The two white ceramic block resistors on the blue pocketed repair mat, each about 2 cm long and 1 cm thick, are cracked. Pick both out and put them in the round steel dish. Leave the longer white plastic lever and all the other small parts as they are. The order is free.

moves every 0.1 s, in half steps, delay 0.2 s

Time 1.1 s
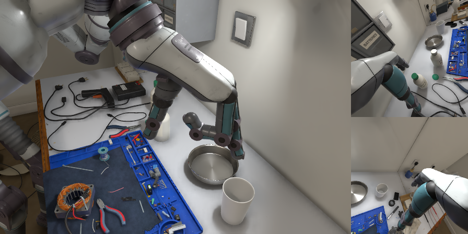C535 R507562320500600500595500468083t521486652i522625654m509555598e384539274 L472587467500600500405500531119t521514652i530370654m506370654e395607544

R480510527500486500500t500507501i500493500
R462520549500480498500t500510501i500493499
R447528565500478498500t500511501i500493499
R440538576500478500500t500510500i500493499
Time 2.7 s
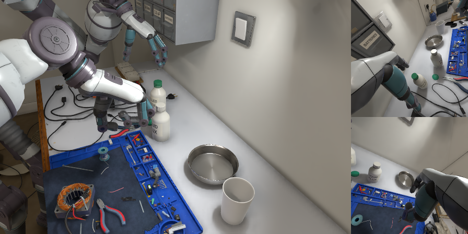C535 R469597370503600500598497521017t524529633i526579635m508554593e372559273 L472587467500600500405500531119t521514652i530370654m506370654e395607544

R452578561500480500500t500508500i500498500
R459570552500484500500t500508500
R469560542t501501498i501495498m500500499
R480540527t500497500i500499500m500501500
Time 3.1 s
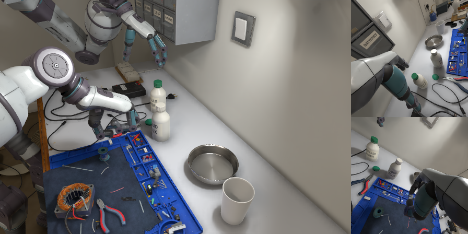C535 R460612383503600500594497534005t524539634i527575636m508554593e370568277 L472587467500600500405500531119t521514652i530370654m506370654e395607544

R490518513502500500500t500499500
Rt500504501
Rt500504499i500498499m500500499
Rt501508496i502493496m500500496
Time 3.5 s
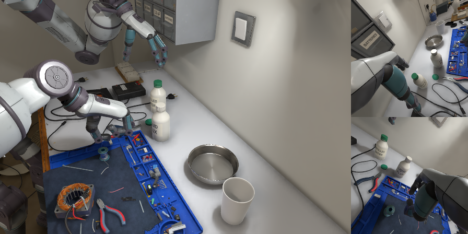C535 R457618386503600501594496535005t524539633i527573635m508555593e369571278 L472587467500600500405500531119t521514652i530370654m506370654e395607544

R499502504t500502500i500501500m500499500
R493512519m500500502
R484526538m500500502
R477544557500498500500
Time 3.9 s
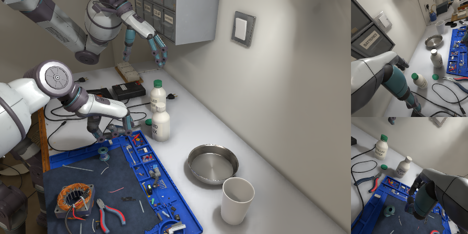C535 R457618387503600501594496535000t525544632i528571634m508554591e369571278 L472587467500600500405500531119t521514652i530370654m506370654e395607544

R473556567
R473564567
R475562559
R481552544
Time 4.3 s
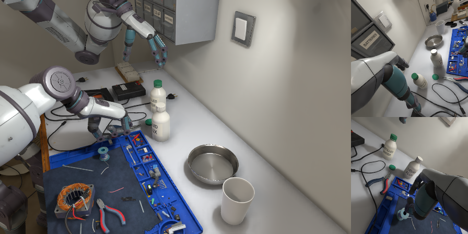C535 R452629400503600501593497536001t524543633i527574635m508554593e372582286 L472587467500600501405500531119t521514652i530370654m506370654e395607544

R487538528
R494520513
hold
hold
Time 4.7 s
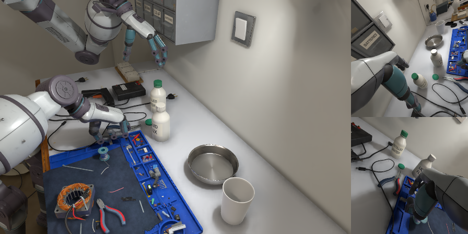C535 R449637406503600501593497536001t524543633i527574635m508554593e372588292 L472587467500600501405500531119t521514652i530370654m506370654e395607544

R500500500
R493500503500498500500
R489500508
R487502508
R489504506
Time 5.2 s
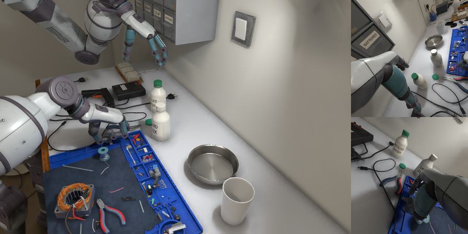C535 R448637407503600501593496537001t524543633i527574635m508554593e372588292 L472587467500600500405500531119t521514652i530370654m506370654e395607544

R493508503
R496510501
R498512500
R500512500
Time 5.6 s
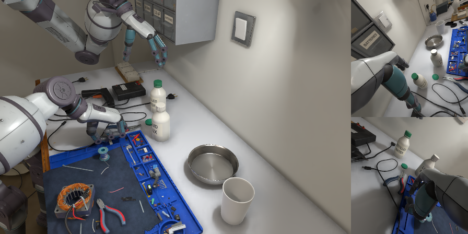C535 R446638408503600501593496537001t524543633i527574635m508554593e371589292 L472587467500600500405500531119t521514652i530370654m506370654e395607544

R500510500
R500508500
hold
hold
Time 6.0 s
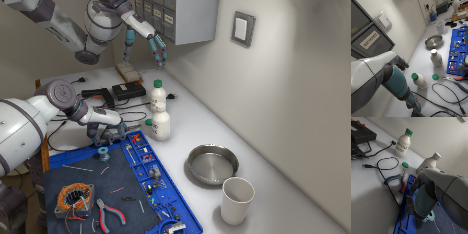C535 R446640408503600501593497537001t524543633i527574635m508554593e370590292 L472587467500600500405500531119t521514652i530370654m506370654e395607544

hold
Rt499504500i500497500
Rt500506500i501495500
hold
Rt500504500i500495500
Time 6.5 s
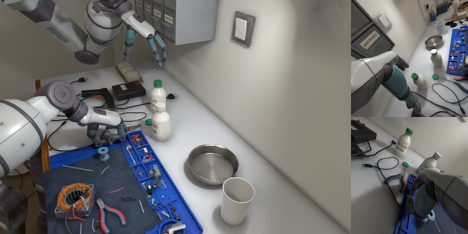C535 R446640408503600501593496537000t524546633i527572635m508554593e370590292 L472587467500600500405500531119t521514652i530370654m506370654e395607544

Rt500500499i500499499
Rt500502498i500497498m500500496
hold
R500502500t501504498i501496498m500500496
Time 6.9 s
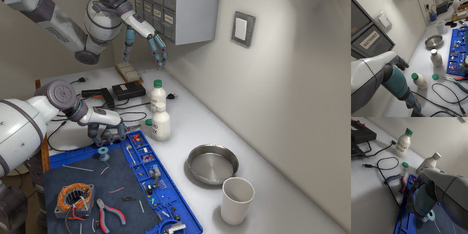C535 R446640408503600501593496537000t524546633i527571636m508554592e370590292 L472587467500600500405500531119t521514652i530370654m506370654e395607544

Rm500500496
Rm500500496
Rm500500496
R500500500m500500496
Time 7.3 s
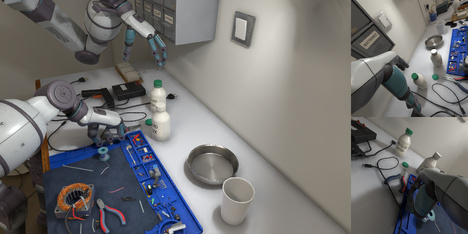C535 R446640408503600501593496537000t524547633i527571635m509555586e370590292 L472587467500600500405500531119t521514652i530370654m506370654e395607544

R500494500
R500484500m500501497
R504464499
R509448493
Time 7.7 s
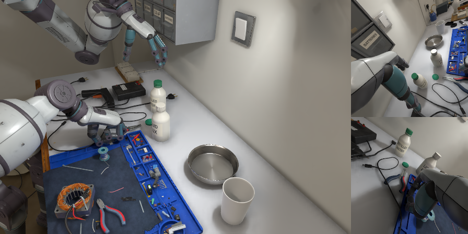C535 R446639408503600501593496537000t524547633i527570635m509555582e371589292 L472587467500600500405500531119t521514652i530370654m506370654e395607544

R529434480
R553430470
R577438461
R592450458
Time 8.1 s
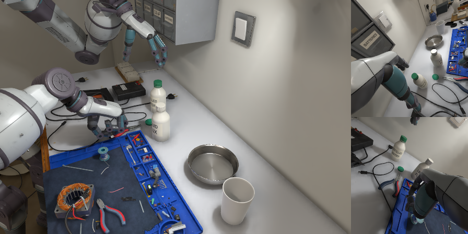C535 R451627404504600501593496537000t524547633i527570635m509556581e375583289 L472587467500600500405500531119t521514652i530370654m506370654e395607544

R600462455
R606470456
R607480460
R609486460
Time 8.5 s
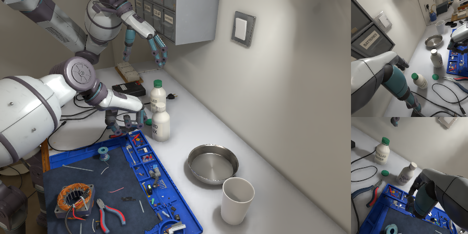C535 R471619396503600501593497537000t524546633i527570635m509556581e383574288 L472587467500600501405500531119t521514652i530370654m506370654e395607544

R611492463
R611498465
R610504467
R610508469
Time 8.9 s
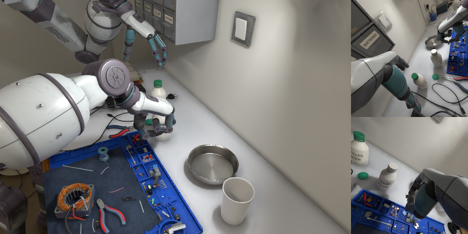C535 R493617388503600501593497537000t524546633i527570635m509556581e391569290 L472587467500600501405500531119t521514652i530370654m506370654e395607544

R612514471e545496537
R609522475
R600536483
R584544491500500498500
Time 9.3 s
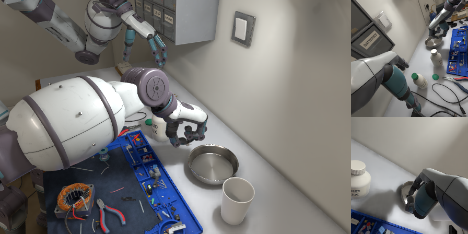C535 R512619382502600501593497537000t524546633i527570635m509556581e398567295 L472587467500600501405500531119t521514652i530370654m506370654e395607544

R551550500
R522544503
R504530503
hold
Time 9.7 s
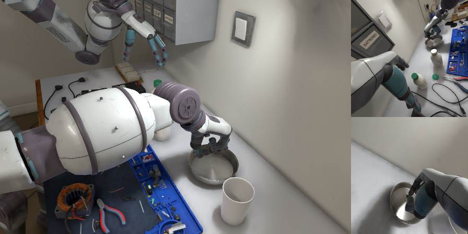C535 R527628380502600502593497537000t524546633i527570635m509556581e406568305 L472587467500600501405500531119t521514652i530370654m506370654e395607544

hold
R498502502
hold
hold
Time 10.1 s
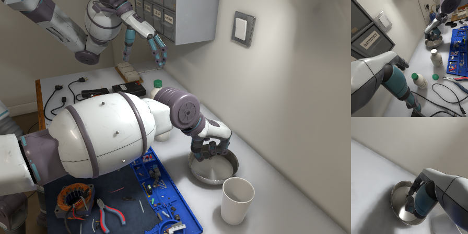C535 R527630380503600501593497537000t524546633i527570635m509556581e406569305 L472587467500600500405500531119t521514652i530370654m506370654e395607544

hold
R500504500
R502508500
R502512502
R502510502
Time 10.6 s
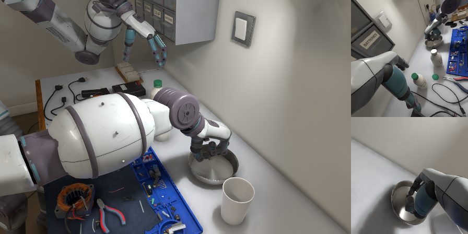C535 R527631380503600501593497537000t524546633i527570635m509556581e406569305 L472587467500600500405500531119t521514652i530370654m506370654e395607544

R500510502
R502510500
R502512500
R502510500
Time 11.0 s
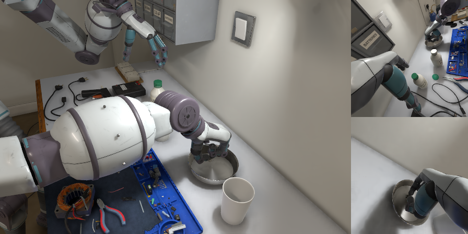C535 R527633381503600501593497537000t524546633i527570635m509556581e406570306 L472587467500600500405500531119t521514652i530370654m506370654e395607544

R500510500
R500510500
R502512500
R502512502
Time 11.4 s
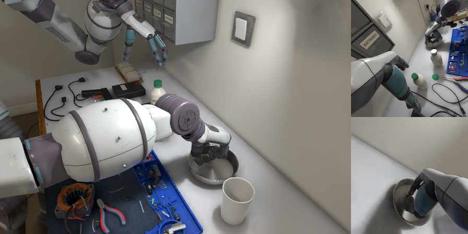C535 R527635381503600501593497537000t524546633i527570635m509556581e406571307 L472587467500600500405500531119t521514652i530370654m506370654e395607544

R500510502
R500506500
R500504498
R500504500
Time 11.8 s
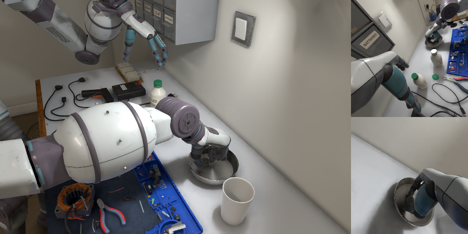C535 R527637381503600501593497537000t524546633i527570635m509556581e406572307 L472587467500600500405500531119t521514652i530370654m506370654e395607544

R500506500
R500506500
R500500500
hold
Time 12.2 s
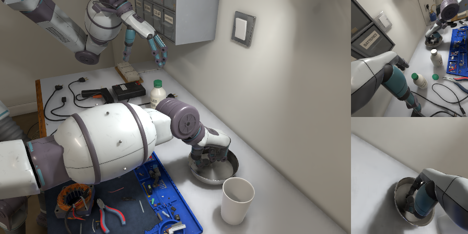C535 R527637381503600501593496537000t524547633i527570636m509556581e406572307 L472587467500600500405500531119t521514652i530370654m506370654e395607544

hold
hold
hold
hold
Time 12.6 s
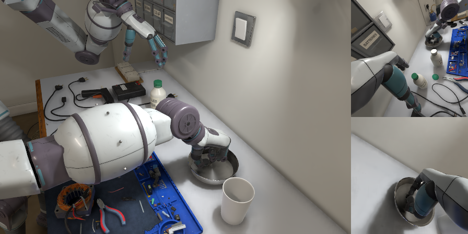C535 R527637381503600501593497537000t524547633i527570636m509556581e406572307 L472587467500600500405500531119t521514652i530370654m506370654e395607544

Rt500503499
Rt500501499i500499499
Rt500499500i500501500
hold
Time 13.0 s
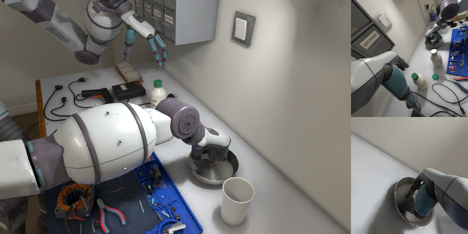C535 R527637381503600501593497537000t524547633i527570636m509556581e406572307 L472587467500600500405500531119t521514652i530370654m506370654e395607544

Rt500499500i500501500
Rt500496500i499504500m500499505
Rt500496500m500500507
Rm500500507
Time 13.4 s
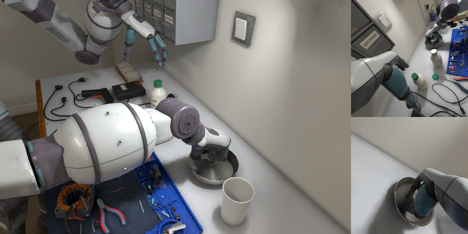C535 R527637381503600501593497537000t524545633i527572635m509555582e406572307 L472587467500600500405500531119t521514652i530370654m506370654e395607544

Rm500500507
Rm500500503
R500498500m500500503
R500484500m500500502
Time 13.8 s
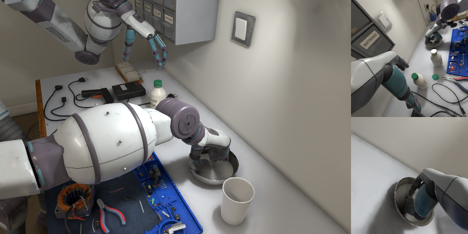C535 R527637381503600501593497537003t524542633i527575636m509555591e406572307 L472587467500600500405500531119t521514652i530370654m506370654e395607544

R498464500
R494434501500500498500
R486412500
R463406502500502498500
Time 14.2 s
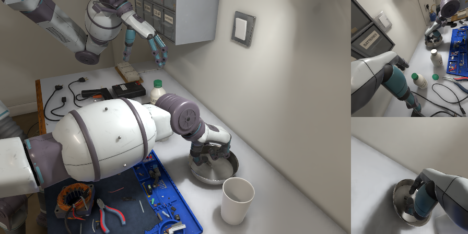C535 R527631381504600501593496537003t524542633i526575636m509555592e406569305 L472587467500600500405500531119t521514652i530370654m506370654e395607544

R435416504t500501500i500499500
R408442508
R393464510500500500500t500503499i500497499m500500499
R382496514t500502500i500498500m500500501
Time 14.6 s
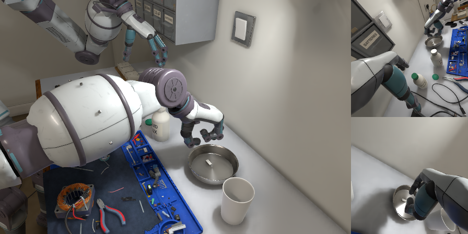C535 R516614382506600501593494536002t524542633i527575636m509555592e401564296 L472587467500600500405500531119t521514652i530370654m506370654e395607544

R384514518502500500500i500498499m500499500e439528462
R389536525t500499500i500500501m500500501e441538475
R396550530t500499500i500499500
R414562533500500500500t500502499i500497499m500500498
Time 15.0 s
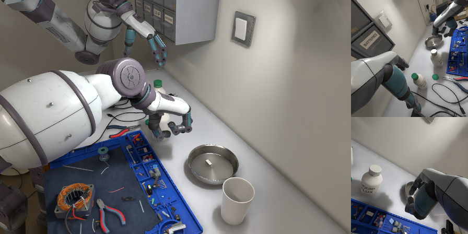C535 R493615386507600502593493535000t524544633i527573635m509554593e389569288 L472587467500600500405500531119t521514652i530370654m506370654e395607544

R434572534t500500501i500499500m500500501
R456568534t500501500m500500501
R478552527t500500501m500500501
R492532515
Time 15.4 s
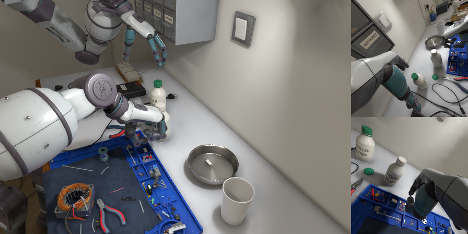C535 R479628393507600502593493535000t524544633i527571635m509554593e382577289 L472587467500600500405500531119t521514652i530370654m506370654e395607544

R497514506
hold
hold
R497508508500502500500
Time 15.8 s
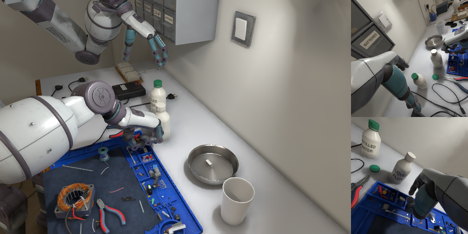C535 R478632395507600502593493535000t524545633i527572636m509554593e381580290 L472587467500600500405500531119t521514652i530370654m506370654e395607544

R496514515
R493522517
R496524512
R497528508
R499524504
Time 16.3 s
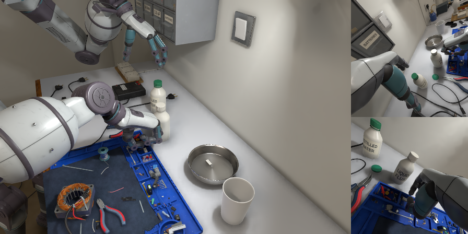C535 R477635397507600502594493535000t524545633i527572636m509554593e381582293 L472587467500600500405500531119t521514652i530370654m506370654e395607544

R500514502
hold
hold
hold
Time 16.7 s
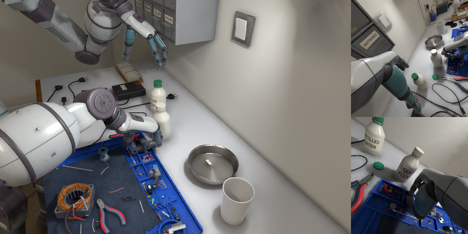C535 R477639398507600502594493535000t524545633i527572636m509554593e381584293 L472587467500600500405500531119t521514652i530370654m506370654e395607544

R500502500
hold
R500504500
hold
R498504500
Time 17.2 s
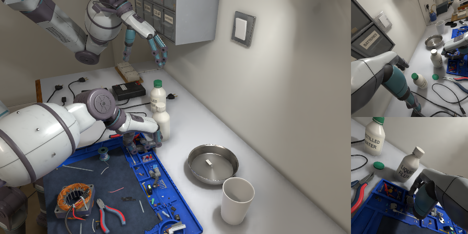C535 R477639398507600502594493535000t524545633i527572636m509554593e381584293 L472587467500600500405500531119t521514652i530370654m506370654e395607544

hold
R496504497
hold
R496504497500500502500
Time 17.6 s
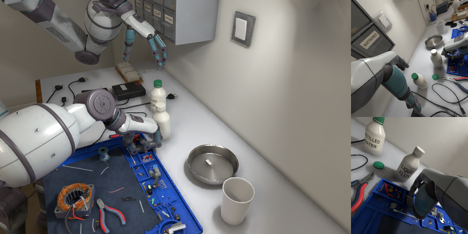C535 R477639398507600502594493535000t524545633i527572636m509554593e381584293 L472587467500600500405500531119t521514652i530370654m506370654e395607544

R496502499499500504500
R498502500499500506500
R498502500497500506500
hold
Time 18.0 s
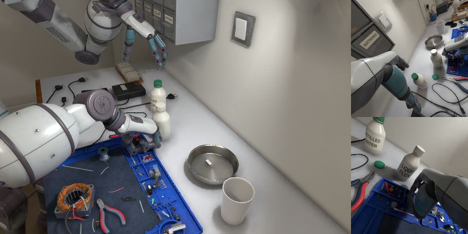C535 R476640398505600502594495535000t524546633i527572636m509554593e381583293 L472587467500600500405500531119t521514652i530370654m506370654e395607544

Rt500498501
R498502498500500502500
hold
hold
